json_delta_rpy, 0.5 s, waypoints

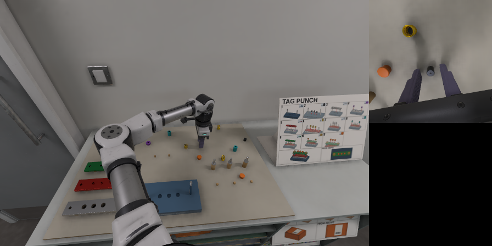R 777 -131 910, -1 1 -100, 100 0 -1, 35. Base. Head -5 39. Camera 256 -7 1461, 78 -7 -63, -8 -100 0

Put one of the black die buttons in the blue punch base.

{"arm": {"position": {"x": 0.0, "y": -0.1, "z": -1.7}, "grip": 0.00}}
